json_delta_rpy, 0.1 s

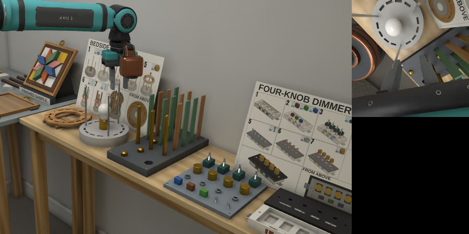R 654 -279 215, 0 0 -100, 83 -56 0, 35. Camera -409 -1043 619, 83 42 -36, 47 -88 7

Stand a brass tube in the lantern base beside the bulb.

{"arm": {"position": {"x": -2.7, "y": -19.4, "z": -3.6}, "rotation": {"roll": 0.0, "pitch": -0.2, "yaw": 4.0}, "grip": 0.29}}
